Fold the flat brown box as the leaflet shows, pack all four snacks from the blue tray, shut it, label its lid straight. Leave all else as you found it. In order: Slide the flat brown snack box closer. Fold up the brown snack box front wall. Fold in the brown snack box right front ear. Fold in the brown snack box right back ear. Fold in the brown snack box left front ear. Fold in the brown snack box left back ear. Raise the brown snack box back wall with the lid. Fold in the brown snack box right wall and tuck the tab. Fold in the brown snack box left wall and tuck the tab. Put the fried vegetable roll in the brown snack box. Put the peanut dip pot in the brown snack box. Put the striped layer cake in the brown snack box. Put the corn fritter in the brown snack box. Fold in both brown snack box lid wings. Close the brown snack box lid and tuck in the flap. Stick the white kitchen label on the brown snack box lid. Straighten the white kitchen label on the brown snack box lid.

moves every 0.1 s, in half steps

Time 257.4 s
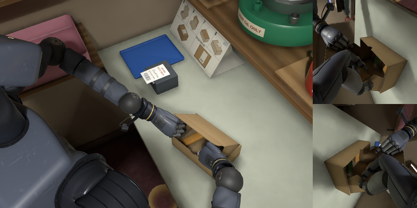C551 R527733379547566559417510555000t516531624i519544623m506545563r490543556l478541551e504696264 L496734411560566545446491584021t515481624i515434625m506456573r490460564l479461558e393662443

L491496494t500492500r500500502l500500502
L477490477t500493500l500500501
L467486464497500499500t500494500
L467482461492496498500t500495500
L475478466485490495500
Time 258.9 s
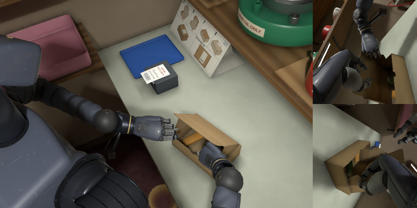C551 R527733379547566559417510555000t516531624i519544623m506545563r490543556l478541551e504696264 L487716389562571533425542551012t515473624i515434625m506456574r490460566l479461560e371690427

L519478496478474483500
L522476498479474480500
L522478498480476479500
Rt501515496 L521478499480476479500
L521478499480474479500
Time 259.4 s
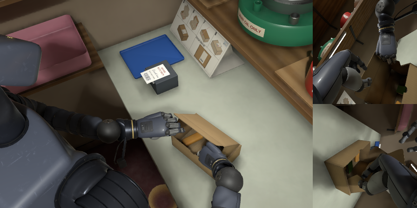C551 R527733379547566559417510555000t516531624i519544623m506545563r490543556l478541551e504696264 L493709388567566534426563522012t515473624i515434625m506456574r490460566l479461560e370705408

L523478500480474482500e517538424
L523478500480476482500e521532427
L522478498480476479500e521530419
L522478498480474479500
L522476498480474482500
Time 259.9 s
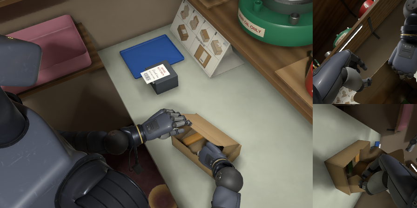C551 R527733379547566559417510555000t516531624i519544623m506545563r490543556l478541551e504696264 L500702388570560538439578488012t515473624i515434625m506456574r490460566l479461560e376714387

L524478497480474482500
L520482498483480484500
L510492501492490491500
L501498502
hold
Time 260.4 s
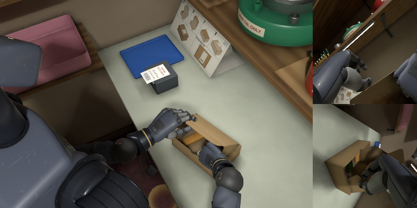C551 R527733379547566559417510555000t516531624i519544623m506545563r490543556l478541551e504696264 L504698388571557541451582471012t515473624i515434625m506456574r490460566l479461560e381715373

hold
L496516500
L493532500
L493538504500502500500
L498536508
